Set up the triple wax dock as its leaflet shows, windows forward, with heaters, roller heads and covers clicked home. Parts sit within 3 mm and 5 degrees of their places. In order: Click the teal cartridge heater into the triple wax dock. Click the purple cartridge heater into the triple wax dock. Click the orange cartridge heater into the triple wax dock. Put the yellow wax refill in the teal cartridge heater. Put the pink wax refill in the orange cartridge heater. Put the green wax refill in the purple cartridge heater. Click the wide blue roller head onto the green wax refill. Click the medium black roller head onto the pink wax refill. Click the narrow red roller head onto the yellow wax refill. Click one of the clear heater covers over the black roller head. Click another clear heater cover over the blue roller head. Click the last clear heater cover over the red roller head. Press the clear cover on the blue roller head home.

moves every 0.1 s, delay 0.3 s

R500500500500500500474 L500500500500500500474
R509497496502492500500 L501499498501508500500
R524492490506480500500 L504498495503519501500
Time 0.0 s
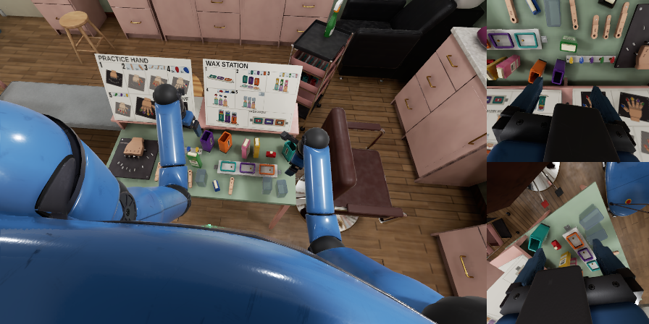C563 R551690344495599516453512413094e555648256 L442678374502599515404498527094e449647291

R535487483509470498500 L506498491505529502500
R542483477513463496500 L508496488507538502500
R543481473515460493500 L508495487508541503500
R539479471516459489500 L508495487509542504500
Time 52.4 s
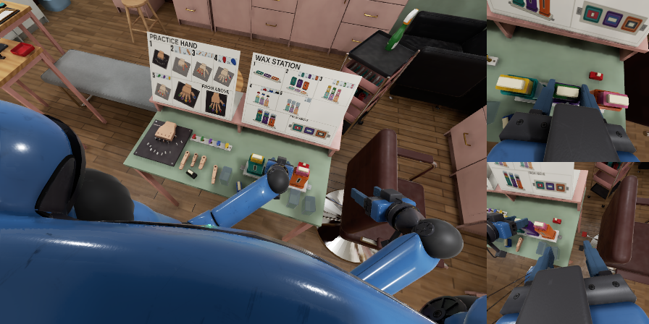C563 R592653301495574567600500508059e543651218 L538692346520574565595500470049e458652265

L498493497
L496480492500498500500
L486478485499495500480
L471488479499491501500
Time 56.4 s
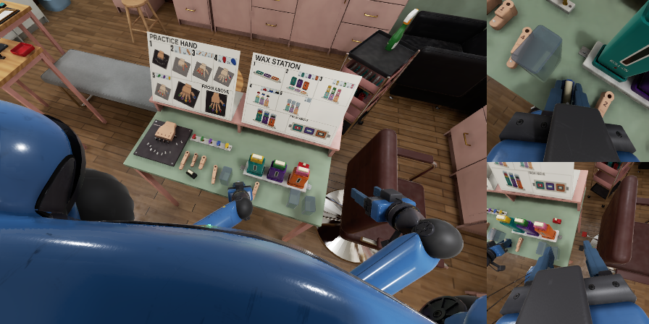C563 R592653301495574567600500508059e543651218 L495723332493577564599500511025e438651250

L520459506500526500500
L523465507501526500500
L523470507501527500500
L523473507500527500500
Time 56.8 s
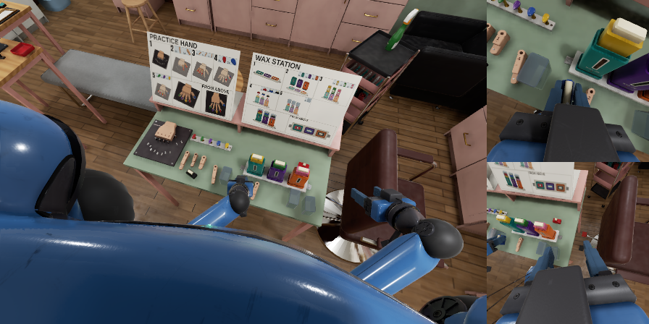C563 R592653301495574567600500508059e543651218 L499706333507577563599500488025e434649246

L523475506500527500500
L524478505500528500500
L523481505500527500500
L523482505500527500500
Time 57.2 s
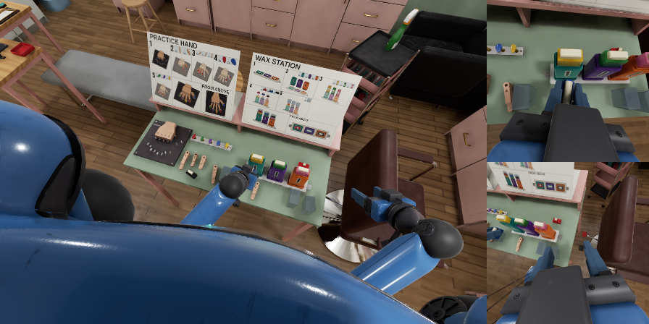C563 R592653301495574567600500508059e543651218 L509692336532577555587500450025e437649244

L523484505500528500500
L522487504500527500500
L521489504500527500500
L521491504500527500500
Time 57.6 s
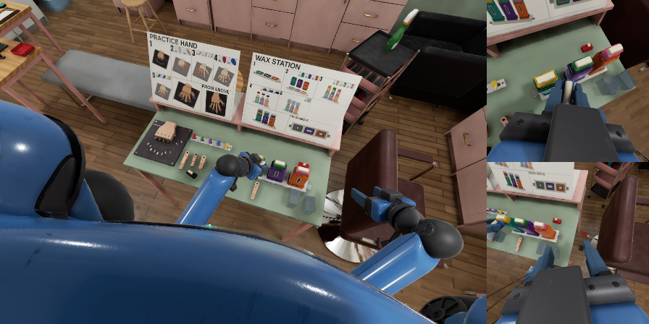C563 R592653301495574567600500508059e543651218 L520683339552577538559500419025e446652251

L520493504500527500500
L519496503500527500500
L518501503500526500500
L516505502500524500500
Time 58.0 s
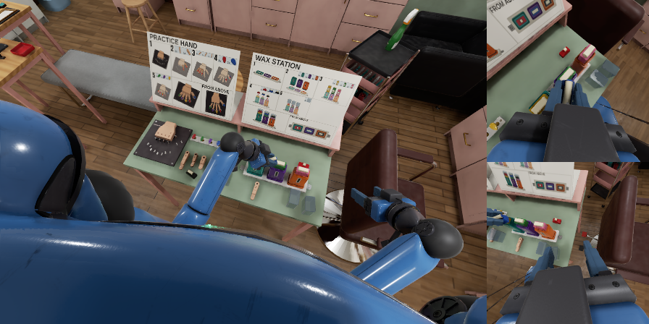C563 R592653301495574567600500508059e543651218 L529678341563577513520500402025e455652265

L511511501500519500500
L506515501500511500500
L502511500500505500500
L501503500
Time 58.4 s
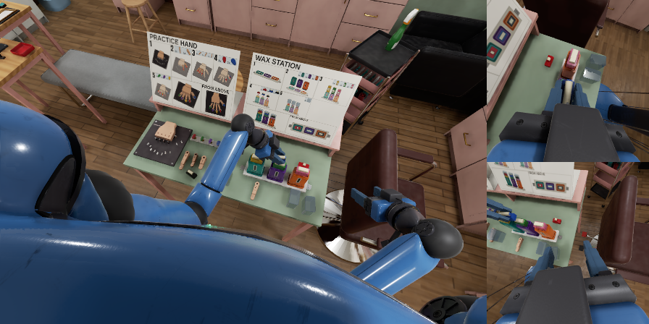C563 R592653301495574567600500508059e543651218 L537678342563576487480500402025e463650280

hold
hold
L500503500
L500506500499499501500
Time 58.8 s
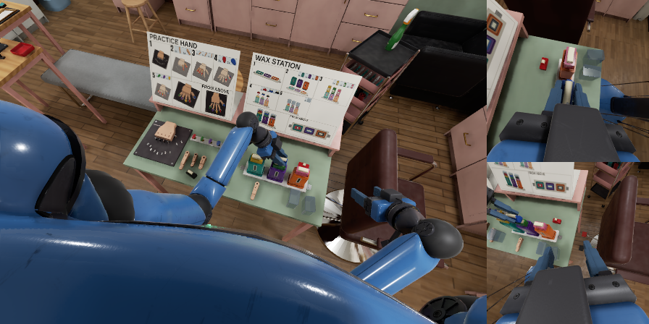C563 R592653301495574567600500508059e543651218 L539683342562576480469500405025e465649284

L500507500
L500507501
L500507500
L499509499
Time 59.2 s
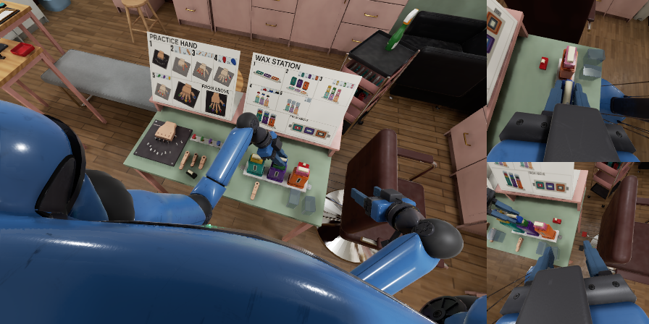C563 R592653301495574567600500508059e543651218 L539684342561577480470499405025e465649284

L499512499
L499513500
L500510500500500501500
hold
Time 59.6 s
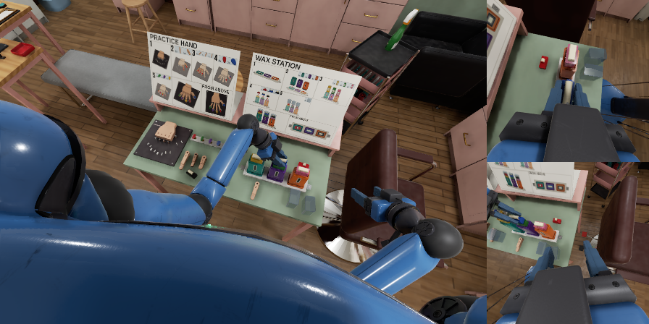C563 R593653301495574567600500508059e543651218 L540686343562576481470500405025e465649285

L499505499
L499501499
L500501500
hold
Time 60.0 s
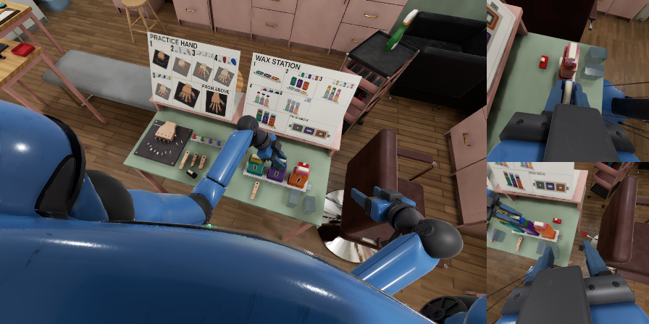C563 R593653302495574567600500508059e543651219 L540687343562576481470500405025e465649285

hold
hold
L500501500500500501515
hold
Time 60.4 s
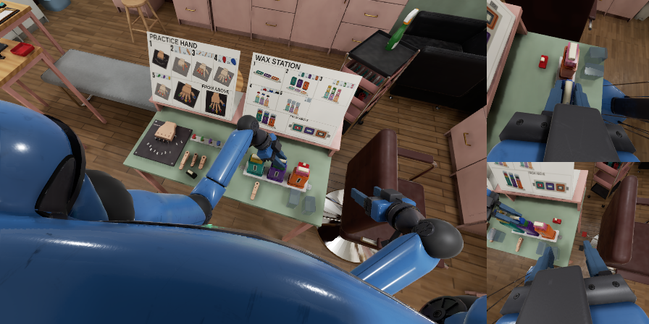C563 R592653301495574567600500508059e543651218 L539687342561576480470500405025e465649284

hold
L500500500500500500500
hold
hold
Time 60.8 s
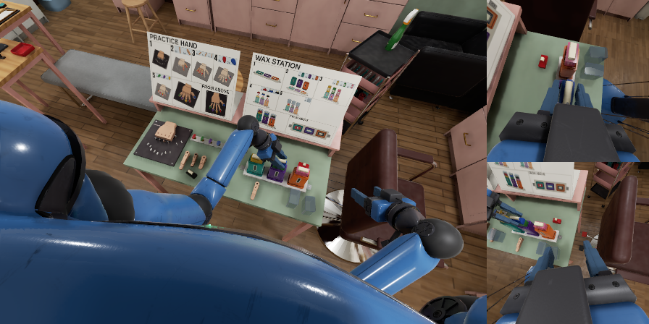C563 R592653301495574567600500508059e543651218 L539687343561577480470499405039e465649284

L494492501501500502500
L486480503502501505500
L472478504502503508504
L453487504503505510500
L441500504504506510500
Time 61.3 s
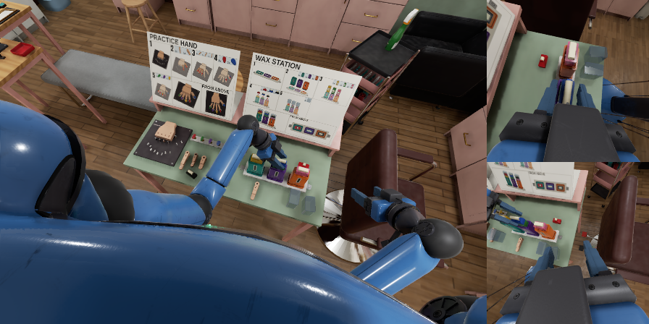C563 R592653301495574567600500508059e543651218 L538686343560578481470500405040e465649284

L438510503504506509500
L439515502503506508500
L440519502502505506500
L441521502502505505500
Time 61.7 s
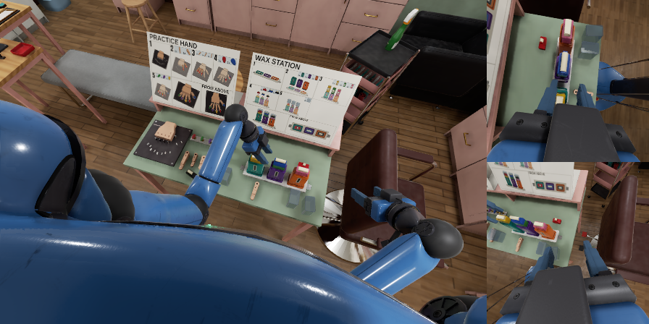C563 R592653301495574567600500508059e543651218 L520681344548586482464500407040e462649283

L442521501502504505500
L442522501501504504500
L442523501501505503500
L442523502502505503500
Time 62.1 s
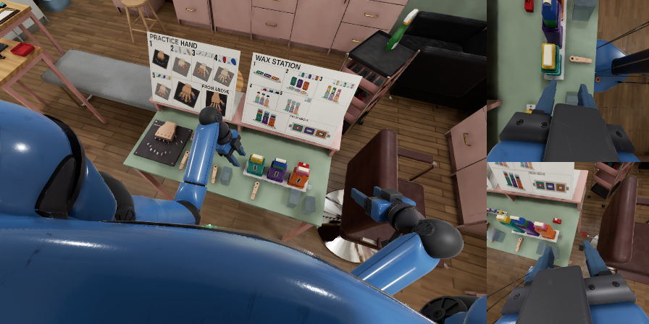C563 R592653301495574567600500508059e543651218 L493688345539591482457500410044e456651279

L442523501501504503500
L443523501501505502500
L444524501501506501500
L452524500499505500500
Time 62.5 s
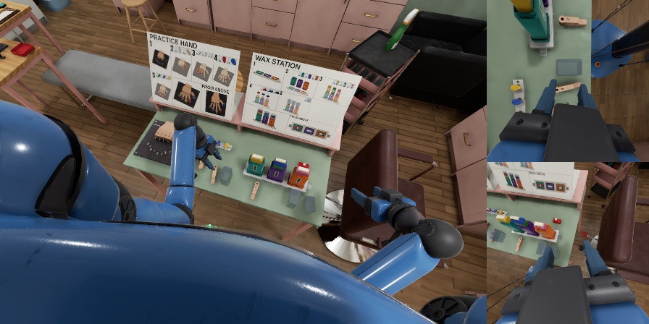C563 R592653301495574567600500508059e543651218 L468698346534592482451500413044e452651277

L467522499498505498500
L481515499498504498500
L492506500
hold
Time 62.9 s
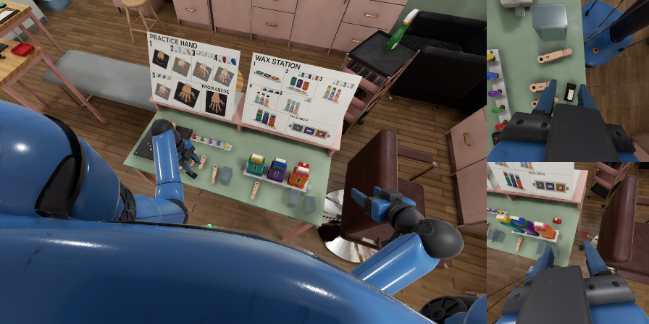C563 R592653301495574567600500508059e543651218 L444708346532592479445500416044e447650281

hold
L501500499
hold
L501507500
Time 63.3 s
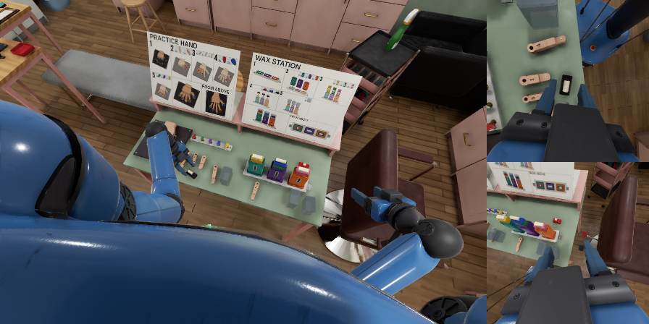C563 R593653301495574567600500508059e543651218 L439712346533591476442500418044e445649284

L503518499500500499500
L504524497
L505525497
L504518498501500500460
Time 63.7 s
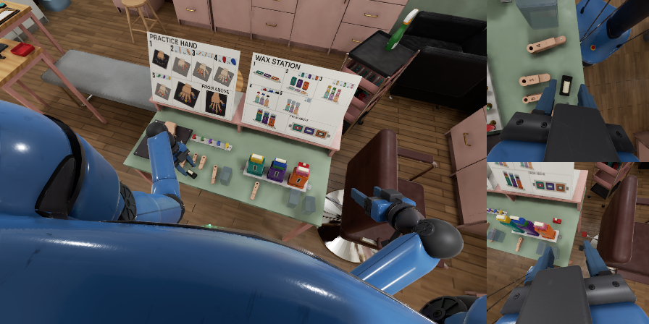C563 R592653301495574567600500508059e543651218 L439714346533591476442499418044e445649284

L501508499501500500460
L500502499500500500460
L500499500500500501460
hold
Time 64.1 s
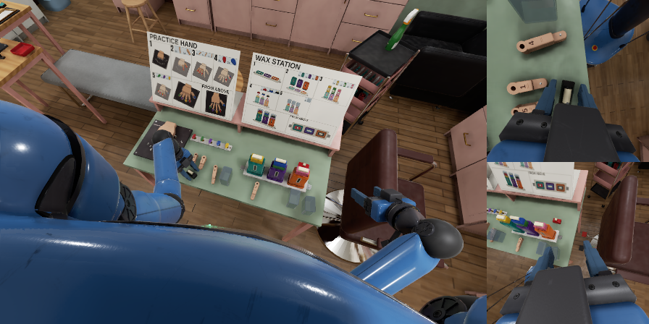C563 R592653301495574567600500508059e543651218 L441724344534591476442500418044e445649285

hold
L501492499
L503477499500499500500
L514465499500497499500
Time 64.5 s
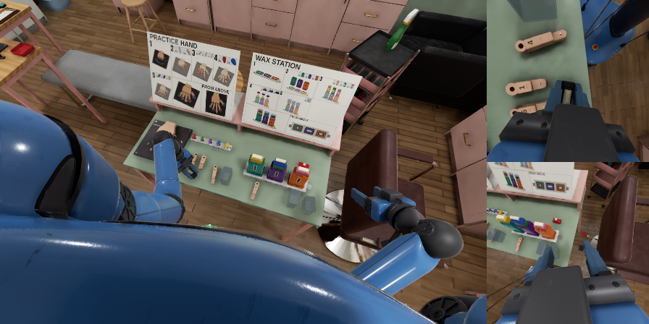C563 R592653301495574567600500508059e543651218 L441724344533591477442500418025e445649285

L531460498500495499500
L543461496500494500500
L550466495499494499500
L554470495499494499500
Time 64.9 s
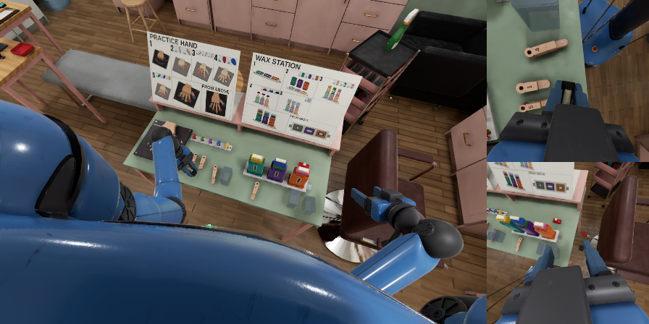C563 R593653301495575567600500508059e543651218 L444715344534592478444500417025e447650281

L556472496499494499500
L557474496499495499500
L557475495500495499500
L557475494500495499500
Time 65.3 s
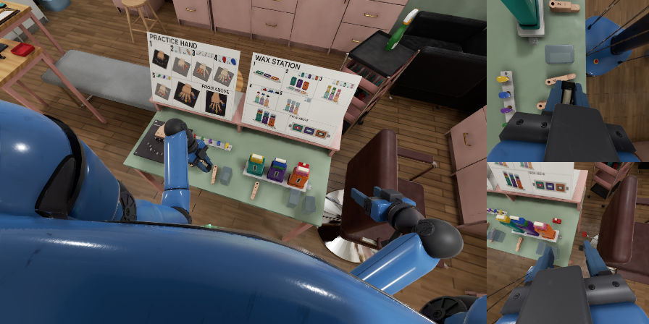C563 R592653301495574567600500508059e543651218 L465699343535592481452500412025e451651275

L557476495500496499500
L557477496500496499500
L558477495499496499500
L559478495499496499500
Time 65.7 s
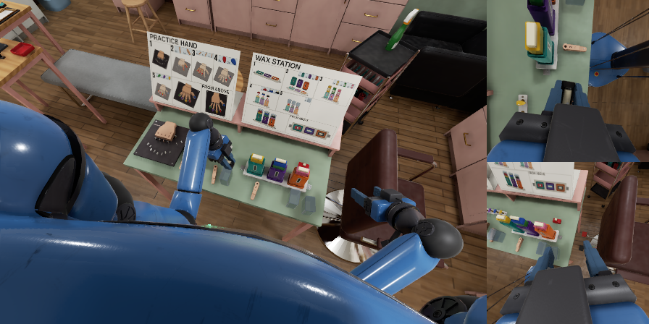C563 R592653301495575567600500508059e543651218 L490688341536592484459500409025e455652273

L559479495500496499500
L559480495500496499500
L559482495500496499500
L560485495
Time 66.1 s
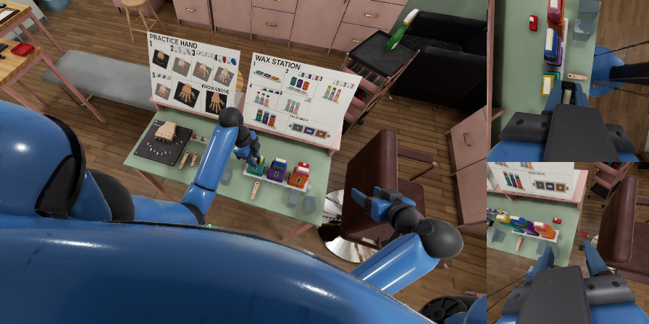C563 R592653301495575567600500508059e543651218 L515678339537592486464500407025e461650279

L561488495500499499500
L556501495
L547520496
L532531497
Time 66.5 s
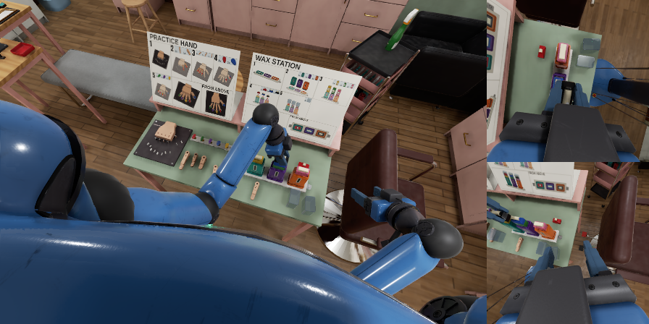C563 R592653301495574567600500508059e543651218 L541671337538592488469500405025e473647286

L514532498
L503524500
L499511500
hold
